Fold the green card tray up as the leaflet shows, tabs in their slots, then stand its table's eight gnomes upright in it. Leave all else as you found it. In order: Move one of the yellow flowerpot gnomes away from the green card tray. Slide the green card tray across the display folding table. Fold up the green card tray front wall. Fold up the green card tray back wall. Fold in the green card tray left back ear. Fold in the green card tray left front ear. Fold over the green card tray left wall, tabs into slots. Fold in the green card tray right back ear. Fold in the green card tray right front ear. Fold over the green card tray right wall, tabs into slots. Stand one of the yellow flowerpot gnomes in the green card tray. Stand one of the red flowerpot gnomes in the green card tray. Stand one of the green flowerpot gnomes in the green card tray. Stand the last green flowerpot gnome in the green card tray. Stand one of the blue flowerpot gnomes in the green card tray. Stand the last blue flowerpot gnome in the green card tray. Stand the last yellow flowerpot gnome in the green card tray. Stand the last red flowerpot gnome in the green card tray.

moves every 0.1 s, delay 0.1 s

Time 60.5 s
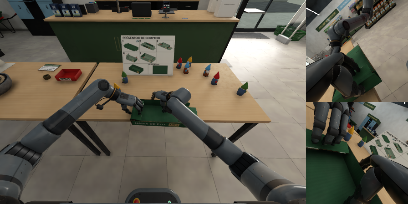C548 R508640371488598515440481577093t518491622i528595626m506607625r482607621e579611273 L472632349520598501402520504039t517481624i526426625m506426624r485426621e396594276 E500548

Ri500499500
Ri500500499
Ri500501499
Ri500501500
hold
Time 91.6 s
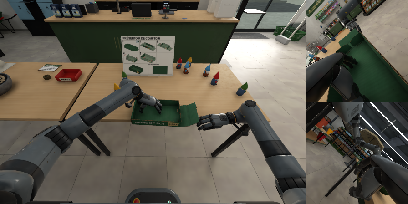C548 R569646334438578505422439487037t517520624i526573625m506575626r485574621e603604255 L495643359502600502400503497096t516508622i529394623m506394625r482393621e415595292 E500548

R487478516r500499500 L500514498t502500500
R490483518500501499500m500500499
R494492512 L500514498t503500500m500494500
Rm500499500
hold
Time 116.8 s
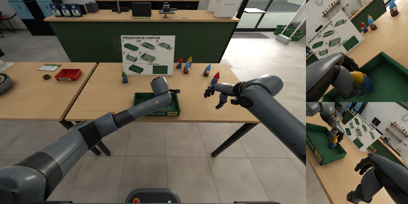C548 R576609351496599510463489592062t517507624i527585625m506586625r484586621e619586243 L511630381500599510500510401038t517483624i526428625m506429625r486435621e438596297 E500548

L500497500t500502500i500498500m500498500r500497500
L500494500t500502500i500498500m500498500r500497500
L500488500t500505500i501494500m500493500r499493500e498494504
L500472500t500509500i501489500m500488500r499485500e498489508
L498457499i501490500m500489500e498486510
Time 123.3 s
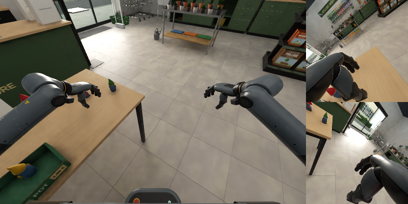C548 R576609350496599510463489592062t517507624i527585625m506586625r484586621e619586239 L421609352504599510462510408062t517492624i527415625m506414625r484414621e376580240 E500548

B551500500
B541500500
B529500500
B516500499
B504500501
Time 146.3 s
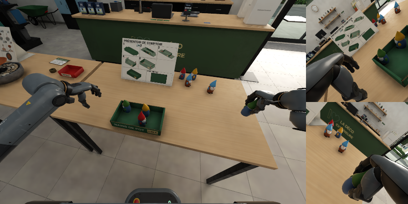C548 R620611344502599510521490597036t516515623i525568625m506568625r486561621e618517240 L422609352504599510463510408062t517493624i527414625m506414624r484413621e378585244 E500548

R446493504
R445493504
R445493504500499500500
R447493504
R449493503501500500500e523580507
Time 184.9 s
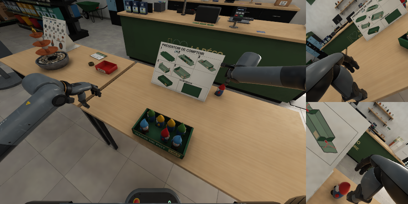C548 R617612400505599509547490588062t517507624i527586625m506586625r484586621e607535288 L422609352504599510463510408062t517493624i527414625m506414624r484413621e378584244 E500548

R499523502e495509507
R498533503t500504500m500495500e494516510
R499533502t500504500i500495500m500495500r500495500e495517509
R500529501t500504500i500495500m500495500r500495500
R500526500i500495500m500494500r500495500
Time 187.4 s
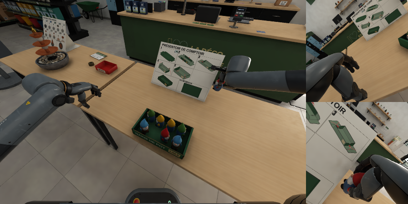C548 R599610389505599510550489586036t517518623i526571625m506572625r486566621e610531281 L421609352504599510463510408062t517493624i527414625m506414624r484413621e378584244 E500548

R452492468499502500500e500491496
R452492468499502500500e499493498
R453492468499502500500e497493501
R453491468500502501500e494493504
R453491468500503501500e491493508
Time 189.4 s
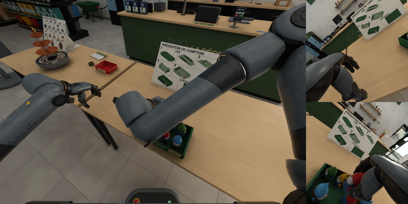C548 R502605323507599508564489576036t518518623i526571625m506572625r486566621e564522308 L422609352504599510463510408062t517493624i527414625m506414624r484413621e378584244 E500548

R502554500e485529509
R501546500
R500532499
R500518499
R501507500
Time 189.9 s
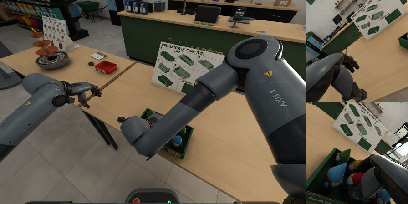C548 R501630323507599508564489576036t518518623i526571625m506572625r486566621e556536312 L422609351504599510463510408062t517493624i527414625m506414624r484413621e378584244 E500548

hold
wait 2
Rt500508499i500496499m500497499
R500499500t500501500i500499500m500499500
R500498500t500499500i500501500m500501500r500501500
R500497500t500499500i500502500m500502500r500502500
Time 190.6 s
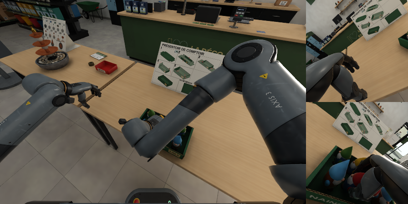C548 R501631323507599508564490576038t517517624i526571625m506572625r486566621e556537313 L422609351504599510463510408062t517493624i527414625m506414624r484413621e378584244 E500548

R500494500t500498500i500502500m500503500r500503500
R501488500t500498500i500503500m500503500r500504500
R501473500t500493500i501509500m500509500r499510500
R502458500t500491500i501512500m500511500r498518500e512473493
R508454503500497500500t500493500r499515500e522469490
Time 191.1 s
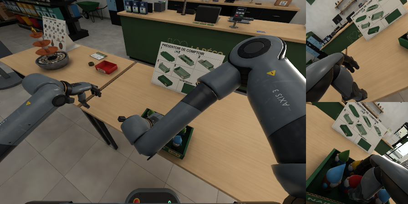C548 R501625323507599508564490576046t517514624i526576625m506577625r485571621e558534312 L422609351504599510463510408062t517493624i527414625m506414624r484413621e378584244 E500548

R517459508500494500500t500497500e532470486
R530475514500490500500
R539491518500487500500
R535499516500488500500
R525500511500491500500
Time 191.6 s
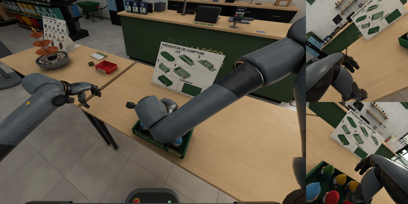C548 R513608329505599509553490584062t517507624i527586625m506586625r484586621e578521304 L422609352504599510463510408062t517493624i527414625m506414624r484413621e378584244 E500548

R519500508500493499500
R516500508500493500500e529513487
R515500508500493501500e540543487
R516500508500494501500e545565484
R519500508500495500500e539562479
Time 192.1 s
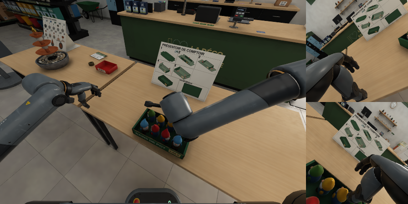C548 R523608334504599509539490591062t517507624i527586625m506586625r484586621e597529296 L422609352504599510463511408062t517493624i527414625m506414624r484413621e378584244 E500548

R518500508501496499500e528546479
R515500507501496499500e523565474
R514500507501495500500e517515480 Le500499500
R521501509500494500500e518490477 Le500500500
R531499513500489500500e525489463
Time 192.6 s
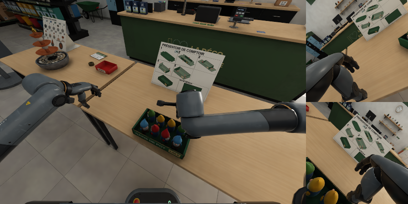C548 R532609338504599509531490595062t517507624i527586625m506586625r484586621e611553285 L422609351504599510463510408062t517493624i527414625m506414624r484413621e378584244 E500548

R541502515499483500500
R548501515500480501500e528489439 L501499500
R549502514500479501500e517469446
R550503511500477500500e508458453
R549500511500476501500
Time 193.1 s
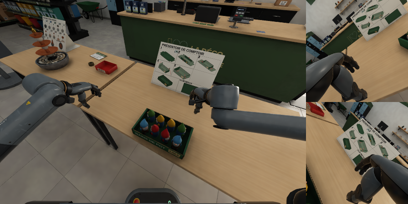C548 R554609345501600509501491600062t517507624i527586625m506586625r484586621e623543260 L421609352504599510463510408062t517493624i527414625m506414624r484413621e377584244 E500548

R546502508499478501500
R544502508500480501500
R532500507501486501500
R514499504501494500500
hold
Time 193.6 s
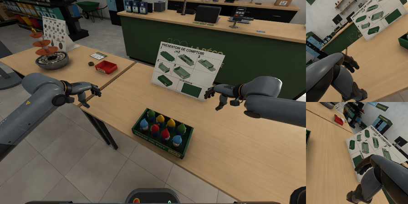C548 R576609350496599510464489593062t517507624i527586625m506586625r484586621e623532247 L421608352504599510463510408062t517493624i527414625m506414624r484413621e377584244 E500548

hold
hold
hold
hold
hold
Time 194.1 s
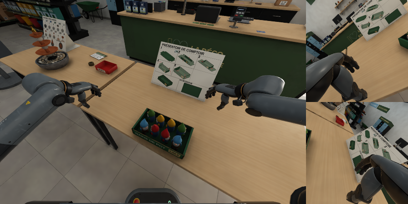C548 R577609350496599510463489592062t517507624i527586625m506586625r484586621e623532246 L422609352504599510463510408062t517493624i527414625m506414624r484413621e378584244 E500548

hold
hold
hold
hold
hold
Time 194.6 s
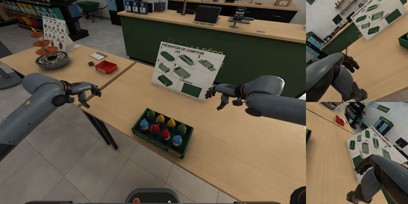C548 R577609350496599510463490592062t517507624i527586625m506586625r484586621e623532246 L422609352504599510463510408062t517493624i527414625m506414624r484413621e378584244 E500548

hold
hold
hold
hold
hold
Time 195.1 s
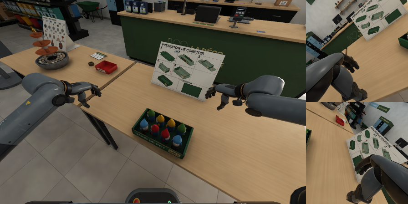C548 R577609350496599510463490592062t517507624i527586625m506586625r484586621e623532246 L422609352504599510463510408062t517493624i527414625m506414624r484413621e378584244 E500548

done
